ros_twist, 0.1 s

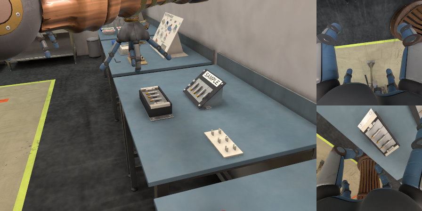R 709 113 198, 0 0 -100, -61 -79 0, 59, tips 0 -40 179, 146 0 157, 0 39 179, -137 0 165. L 503 524 257, 0 0 -100, 0 -100 0, 195, tips 0 110 179, 110 0 179, 0 -110 179, -110 0 179. Base. Camera -27 -573 521, 70 55 -46, 60 -80 -4

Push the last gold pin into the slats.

right_twist: {linear: {x: 0.000, y: 0.000, z: 0.000}, angular: {x: 0.00, y: 0.00, z: 0.00}}
right_gripper: {position: 0.060}
right_thumb: {thumb_x: 0.000, thumb_y: 0.000, thumb_z: 0.000}
right_index: {index_x: 0.000, index_y: 0.000, index_z: 0.000}
right_middle: {middle_x: 0.000, middle_y: 0.000, middle_z: 0.000}
right_ring: {ring_x: 0.000, ring_y: 0.000, ring_z: 0.000}
left_twist: {linear: {x: 0.000, y: 0.000, z: 0.000}, angular: {x: 0.00, y: 0.00, z: 0.00}}
left_gripper: {position: 0.195}
left_thumb: {thumb_x: 0.000, thumb_y: 0.000, thumb_z: 0.000}
left_index: {index_x: 0.000, index_y: 0.000, index_z: 0.000}
left_middle: {middle_x: 0.000, middle_y: 0.000, middle_z: 0.000}
left_ring: {ring_x: 0.000, ring_y: 0.000, ring_z: 0.000}
cmd_vel: {linear: {x: 0.000, y: 0.000}, angular: {z: 0.00}}
